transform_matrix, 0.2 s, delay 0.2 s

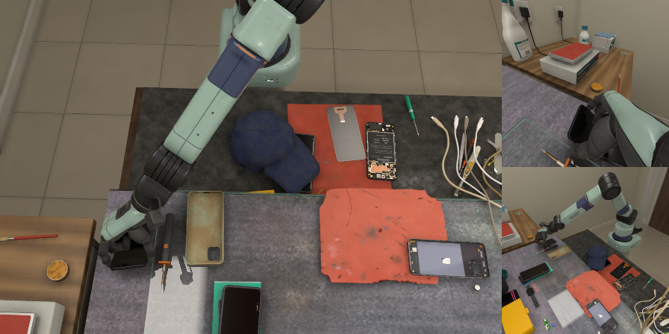R 630 -250 34, 50 7 -87, 15 -99 0, 45, tips 15 5 125, 15 86 125, 6 44 69, -10 40 61, -21 40 56. Camera 869 3 975, -44 -1 -90, -3 100 0
matrix: 0.857 0.146 0.495 0.630 0.125 -0.989 0.074 -0.250 0.501 -0.002 -0.866 0.034; gripper: 0.045; thumb: 0.015 0.005 0.125; index: 0.015 0.086 0.125; middle: 0.006 0.044 0.069; ring: -0.010 0.040 0.061; little: -0.021 0.040 0.056

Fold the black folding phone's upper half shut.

matrix: 0.853 0.146 0.501 0.617 0.124 -0.989 0.076 -0.255 0.507 -0.002 -0.862 0.101; gripper: 0.029; thumb: 0.016 0.020 0.124; index: 0.016 0.072 0.124; middle: 0.006 0.044 0.065; ring: -0.010 0.041 0.057; little: -0.021 0.040 0.053
